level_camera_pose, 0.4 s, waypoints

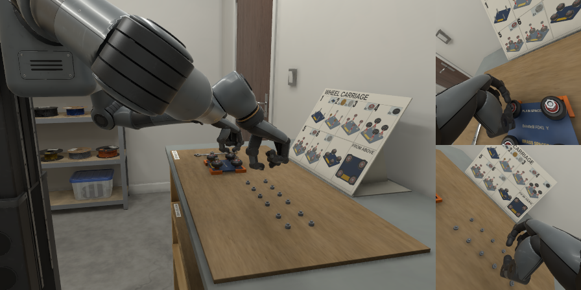R 122 245 763, 0 100 0, 93 0 38, 8, tips 17 29 108, 25 64 109, 6 43 75, -13 40 66. L 43 293 1110, 0 100 -1, -74 -1 -67, 1, tips 17 -33 107, 25 -59 109, 6 -43 74, -13 -40 67. Base. Camera 1243, 0 23 97, 100 0 0
R531561441500600500593500538008t500500500i500500500m500500500r500500500 L511573527500600499426499433001t500500500i500500500m500500500r500500500 B500500500

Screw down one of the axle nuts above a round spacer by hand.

R531561441500600500593500538009t499499500i499500500 L510573527500600500441500420000t501498498i500504498m500500498r500500498
